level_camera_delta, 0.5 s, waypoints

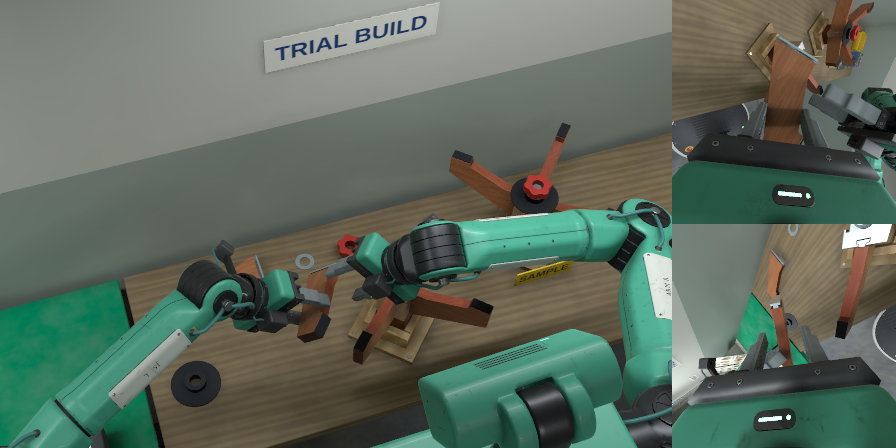R 39 1285 812, -59 77 23, 72 64 -29, 50. L -20 1307 775, 67 69 27, 69 -71 12, 49. Base. Camera 2368, 1 81 58, 100 -2 0

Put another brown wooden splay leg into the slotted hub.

R470528511501500500492 L500500500500500500490 B500500500
